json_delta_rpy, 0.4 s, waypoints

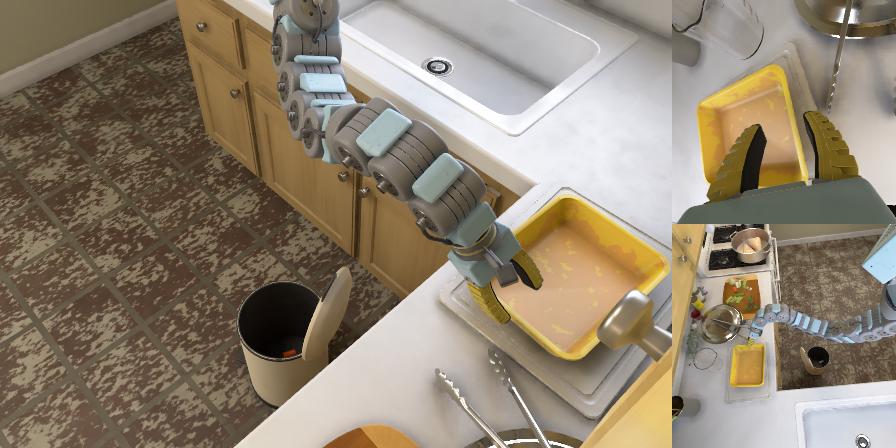R 788 -129 1017, 51 28 -81, -4 -94 -34, 52. Camera 947 -640 1778, -46 43 -78, 69 73 -1

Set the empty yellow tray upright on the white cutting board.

{"arm": {"position": {"x": -18.3, "y": -2.2, "z": 55.1}, "rotation": {"roll": 0.3, "pitch": 0.3, "yaw": 0.2}, "grip": 0.76}}
